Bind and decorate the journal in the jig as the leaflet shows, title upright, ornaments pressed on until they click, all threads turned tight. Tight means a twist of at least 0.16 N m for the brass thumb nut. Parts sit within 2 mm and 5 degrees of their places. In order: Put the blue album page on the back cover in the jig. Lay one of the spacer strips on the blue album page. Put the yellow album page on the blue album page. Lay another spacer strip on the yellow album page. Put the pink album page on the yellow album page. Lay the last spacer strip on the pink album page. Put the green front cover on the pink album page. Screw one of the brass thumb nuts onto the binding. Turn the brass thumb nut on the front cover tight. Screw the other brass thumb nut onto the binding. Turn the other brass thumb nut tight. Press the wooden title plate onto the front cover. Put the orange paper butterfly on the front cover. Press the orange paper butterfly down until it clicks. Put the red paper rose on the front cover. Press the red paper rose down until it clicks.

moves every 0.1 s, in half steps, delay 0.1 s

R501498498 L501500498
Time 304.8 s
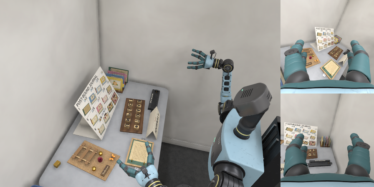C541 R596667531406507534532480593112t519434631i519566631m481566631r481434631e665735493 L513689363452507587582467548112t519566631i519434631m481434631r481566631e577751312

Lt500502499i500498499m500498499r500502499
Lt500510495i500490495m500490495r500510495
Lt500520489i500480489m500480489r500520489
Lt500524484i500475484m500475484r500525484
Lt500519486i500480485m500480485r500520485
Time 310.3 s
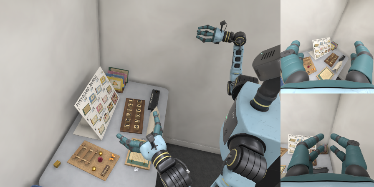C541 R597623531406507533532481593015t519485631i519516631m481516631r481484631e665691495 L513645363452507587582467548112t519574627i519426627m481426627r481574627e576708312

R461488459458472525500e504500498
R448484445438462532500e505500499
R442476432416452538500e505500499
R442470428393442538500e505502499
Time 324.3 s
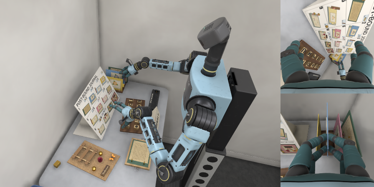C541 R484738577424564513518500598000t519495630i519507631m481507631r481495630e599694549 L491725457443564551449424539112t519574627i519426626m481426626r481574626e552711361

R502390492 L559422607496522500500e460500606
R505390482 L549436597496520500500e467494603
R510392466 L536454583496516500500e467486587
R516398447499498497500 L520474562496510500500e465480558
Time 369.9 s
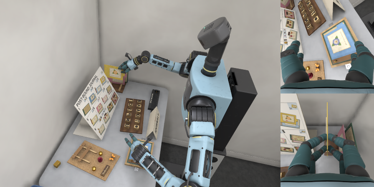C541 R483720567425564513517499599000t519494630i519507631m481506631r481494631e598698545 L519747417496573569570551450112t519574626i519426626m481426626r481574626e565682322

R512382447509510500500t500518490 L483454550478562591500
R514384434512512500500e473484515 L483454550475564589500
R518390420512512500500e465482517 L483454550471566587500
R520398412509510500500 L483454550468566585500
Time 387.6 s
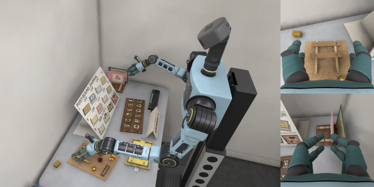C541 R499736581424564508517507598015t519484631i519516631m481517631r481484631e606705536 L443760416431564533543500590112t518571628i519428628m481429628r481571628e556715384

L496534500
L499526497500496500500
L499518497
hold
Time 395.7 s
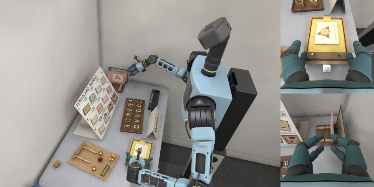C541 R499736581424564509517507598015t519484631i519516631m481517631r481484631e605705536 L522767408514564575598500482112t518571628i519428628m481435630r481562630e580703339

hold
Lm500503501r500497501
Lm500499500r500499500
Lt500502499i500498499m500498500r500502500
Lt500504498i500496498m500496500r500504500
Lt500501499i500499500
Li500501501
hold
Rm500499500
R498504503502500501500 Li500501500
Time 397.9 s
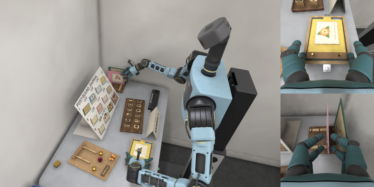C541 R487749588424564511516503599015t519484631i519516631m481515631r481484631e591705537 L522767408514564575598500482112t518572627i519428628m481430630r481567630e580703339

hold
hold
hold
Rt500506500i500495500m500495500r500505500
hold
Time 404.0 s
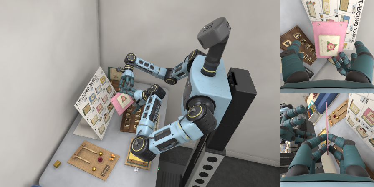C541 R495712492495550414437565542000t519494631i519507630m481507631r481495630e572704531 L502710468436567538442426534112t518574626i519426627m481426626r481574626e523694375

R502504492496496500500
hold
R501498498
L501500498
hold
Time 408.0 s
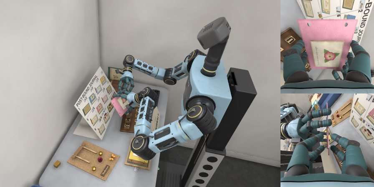C541 R495713491498547412436567538016t519484631i519516631m481516631r481485631e570704530 L493720473435567537443426534111t518564631i519436631m481436631r481564631e523695378

R502494508e501488519
R503488518e500482525
R505482532e499482527
R503476548503502499500e497478530
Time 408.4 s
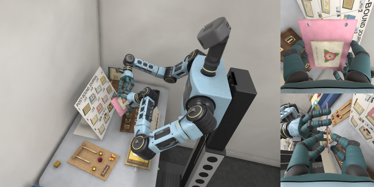C541 R495712493498547412436567538016t519484631i519516631m481516631r481485631e571702532 L493720473435567537443426534111t518564631i519436631m481436631r481564631e523695378

R505476565506506501500e507470545 L505504491502500501500
R506482579512514502500e523468552 L511510481505500499500
R511494594523524504500 L522522466511502497500
R514510605532536504500 L532534447517502494500
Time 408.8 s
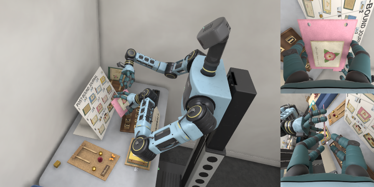C541 R495709505493551414437564544016t519484631i519516631m481516631r481485631e573698539 L494721472436566538443425533111t518564631i519436631m481436631r481564631e524695376

R517520611540544507500 L542546430522502490500
R515526615543548509500 L548554417522500485500
R515528615546550512500e581492523 L550558411516498479500
R515530615546552512500e579498511 L553560411510496474500
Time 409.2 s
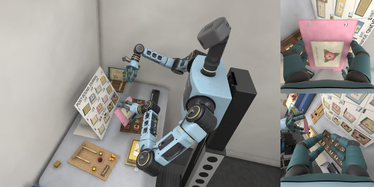C541 R497713526470568433450549572016t519484631i519516631m481516631r481485631e585694548 L501729460440565547438426525111t518564631i519436631m481436631r481564631e530697361

R516532613545554514500 L552560412503494467500
R515532612544554516500 L551558414496492463500
R515532612544554516500 L548556417487490458500
R515532612543554518500 L546552420479490456500
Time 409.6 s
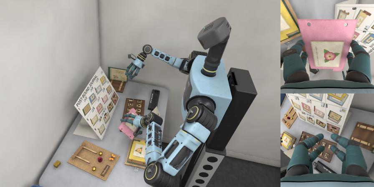C541 R499718546448578466474523594016t519484631i519516631m481516631r481485631e599694549 L510740445452575546424439521111t518564631i519436631m481436631r481564631e538694345

R514534614542554519500 L542548427473488455500
R514536614541554521500 L537544436470488455500
R514536614541554521500 L534540441466488458500
R515540612540554523500 L531538446464488459500
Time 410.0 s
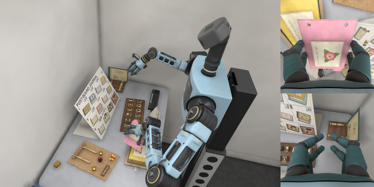C541 R501724567434575504504498600016t519484631i519516631m481516631r481485631e609697545 L517749433471591531409464522111t518564631i519436631m481436631r481564631e539691340

R513542599534548522500 L530536451463488463500
R512544580527538518500 L526536458464490466500
R508542555519526511500 L521536464468492471500
R504536530512514507500 L516536472476494477500
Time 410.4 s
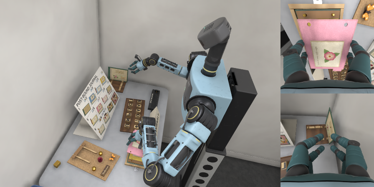C541 R503731585431563535531482594016t519484631i519516631m481516631r481485631e611703537 L523756424491599510403489520111t518564631i519436631m481436631r481564631e537691342

R501526510 L511536481486496485500
L508536491492498493500
R504504498 L505530496
R504500498500502500500 L503524499
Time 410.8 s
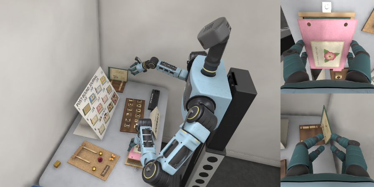C541 R503735588431561540535479591016t519484631i519516631m481516631r481485631e610705534 L524762421500600500402499518111t518564631i519436631m481436631r481564631e536693346

L501514498
hold
hold
R501498498 Li500510503r500493502
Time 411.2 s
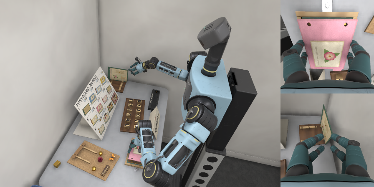C541 R503735587432561540535479591016t519484631i519516631m481516631r481485631e610706533 L524765421499600500402499518111t518564631i519436631m481436631r481564631e536694346

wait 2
L500498500501498498500
L500498500502498497500
L498502499
L499506497501500498500
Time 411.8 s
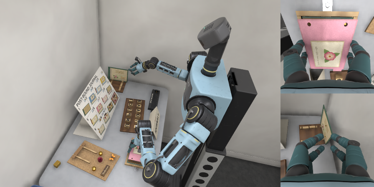C541 R503735588432561540535479591016t519484631i519516631m481516631r481485631e610706534 L524765421501600501402500518111t518564631i519437631m481436631r481564631e536694346

L501510498
L503512499
L502510501
L502508501
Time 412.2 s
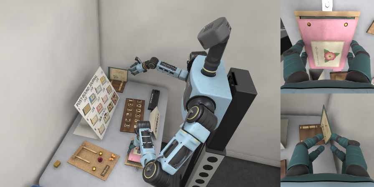C541 R503735587432561540535479591016t519484631i519516631m481516631r481485631e610706534 L524767421501600501402501518111t518564631i519437631m481436631r481564631e536695347

L500506500
L499504497
L500502496
hold
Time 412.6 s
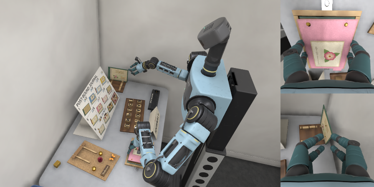C541 R503735587432561540535479591016t519484631i519516631m481516631r481485631e610706534 L524768421501600501402501518111t518564631i519436631m481436631r481564631e537695347

L505500496
L505500499
R501498498 L504500500
L501502503m500506501r500492502
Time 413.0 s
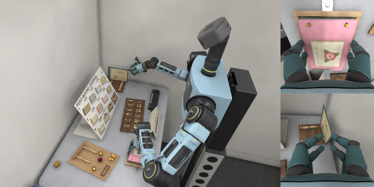C541 R503735588432561540535479591016t519484631i519516631m481516631r481485631e610706534 L524768421501600501402501518111t518564631i519437631m481437631r481564631e537695347

L499502502
L496500500
L498500496
L501500494
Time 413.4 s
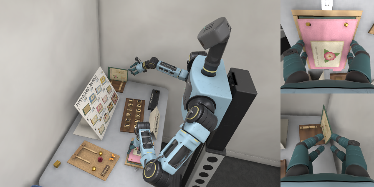C541 R503735587432561540535479591016t519484631i519516631m481516631r481485631e610706534 L524768421501600501402501518111t518564631i519436631m481436631r481564631e537695347

L503504495i500511503m500508502
L503506499
L502506501
hold
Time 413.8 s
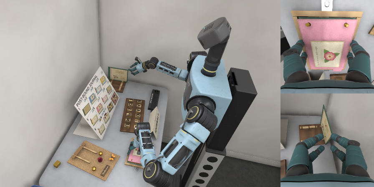C541 R503735588432561540535479591016t519484631i519516631m481516631r481485631e610706534 L524769421501600501402501518111t518564631i519436631m481436631r481564631e537695347

L503502499
L503500499
hold
Lt500496501i500508502m500505502r500495502
Lt500499501i500503501m500502501r500498501
Lt500501500i500499500m500499500r500501500
Lt500503500i500497500m500497500r500503500
Lt500505498i500495499m500495499r500505499
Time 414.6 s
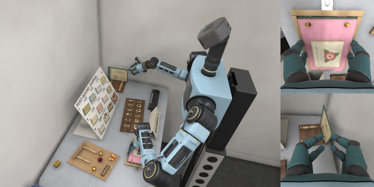C541 R503735587432561540535479591016t519484631i519516631m481516631r481485631e610706534 L524769421501600501402501518112t518565631i519436631m481436630r481565631e537695347

Lt500508495i500492496m500491496r500508496
Lt500506497i500494497m500494497r500506497
Lt500503498
Lr500501499
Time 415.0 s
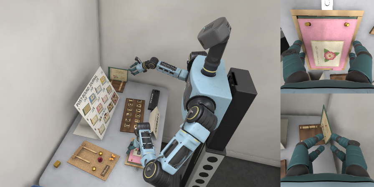C541 R503735588432561540535479591016t519484631i519516631m481516631r481485631e610706534 L524769421501600501402501518112t518572627i519429628m481429628r481572628e537695347

hold
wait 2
L501490498i500501500m500501500
L501478498t500497502i500507503m500506503r500494503
L499460497500496500500t500501500i500501500m500501500r500501500
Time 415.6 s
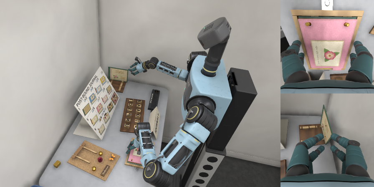C541 R503735588432561540535479591016t519484631i519516631m481516631r481485631e610706534 L524768421501600501402501518112t518572627i519428628m481428627r481572627e537695347

L495448497503492502500t500497501i500505502m500505502r500495502
L485442498508476507500t500501500i500497499m500498499r500501499
L474444497511460513500
L460454498518440522500t500501500i500497499r500502499
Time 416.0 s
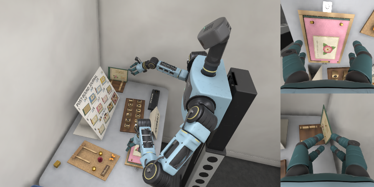C541 R503735588432561540535479591016t519484631i519516631m481516631r481485631e610706534 L523760421499600504400498509112t518571628i519431629m481431629r481570629e536693345

L451464497522424526500
L445470496528414527500
L440474496533410528500
L437476497539408525500
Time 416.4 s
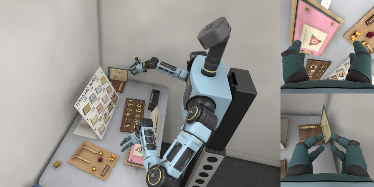C541 R503735587431561540535479591016t519484631i519516631m481516631r481485631e610706534 L513753421480597512408486464112t518572628i519429628m481429628r481571628e540692340

L437480497543408522500
L436482496549410519500
L436486496553412516500
L435488497557412514500
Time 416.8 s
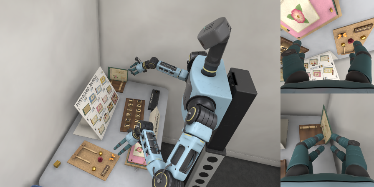C541 R503735588432561540535479591016t519484631i519516631m481516631r481485631e610706534 L502750420459589520443492418112t518572628i519429628m481429628r481571628e545693337

L432488498561414510500
L432490498566414505500
L429492496570416503500
L429494496574418499500
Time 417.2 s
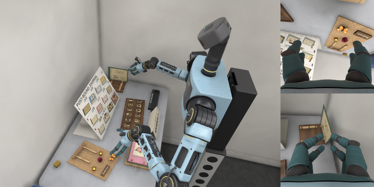C541 R503735587432561540535479591016t519484631i519516631m481516631r481485631e610706534 L489747420443578525491525404112t518572628i519429628m481429628r481571628e552697337

L426494497576420495500
L426496497579420490500
L425498499582422485500
L423500498584422481500
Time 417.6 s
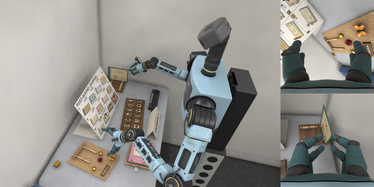C541 R503735587432561540535479591016t519484631i519516631m481516631r481485631e610706534 L476746420433568529535563431112t518572628i519429628m481429628r481571628e558703342

L423502498585424480500
L423504498586426475500
L421506497587426473500
L420508498587426469500
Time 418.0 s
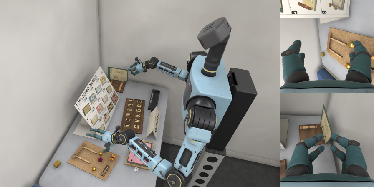C541 R503735587432561540535479591016t519484631i519516631m481516631r481485631e610706534 L462746420428563531564577491112t518572628i519429628m481429628r481571628e562711354

L420510498586428466500
L421512501585428463500
L421518501584428462500
L426524501579432462500
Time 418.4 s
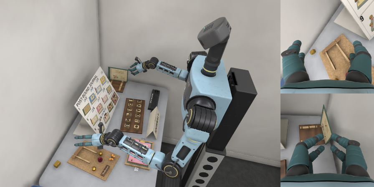C541 R503735588432561540535479591016t519484631i519516631m481516631r481485631e610706534 L447748419428562531567550555112t518572628i519429628m481429628r481571628e559715370

L432530503572438463500
L448534503556452470500
L463536504542464478500
L480534503524480486500
